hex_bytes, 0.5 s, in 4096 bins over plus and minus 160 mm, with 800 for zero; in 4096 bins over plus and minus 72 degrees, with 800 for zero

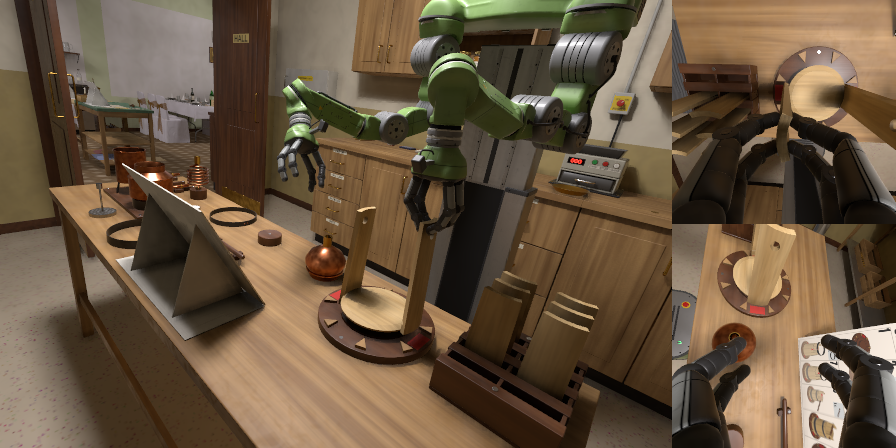R -62 211 870, 17 78 -60, -64 -38 -67, 83, tips 18 -50 147, 18 50 147, -18 50 147, -18 -50 147. L 204 211 613, 4 100 -4, -72 6 69, 4, tips 18 10 145, 18 -10 145, -18 -10 146, -18 10 146. Base. Camera 484, 4 35 94, 99 -11 0

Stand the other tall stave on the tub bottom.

80080080080080080056F80080080080080080080080080080080080080084789A8187FA7FFFFF800800800800800800800800800800800800800800800
